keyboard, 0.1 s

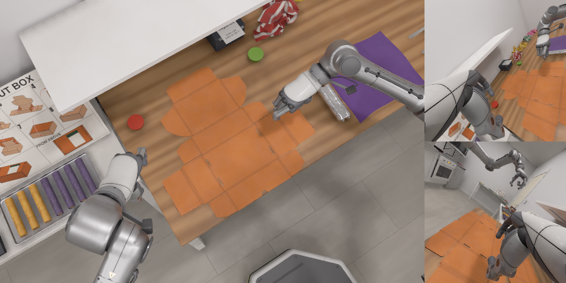R 183 1020 428, -29 94 -19, -80 -34 -50, 28, tips 14 19 123, 17 79 124, 7 47 80, -11 43 72. L -186 828 198, 8 99 13, -8 14 -99, 30, tips 14 -18 124, 16 -82 125, 7 -47 81, -11 -43 72. Base. Camera 1136, -3 95 32, 100 3 0

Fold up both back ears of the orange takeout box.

R> a5 f4 w7 x2 thumb -1 -2 2 index 1 -3 -1 middle 0 0 -1 ring 0 0 -1 L> d5 f17 w11 i1 e4 x6 thumb 0 2 0
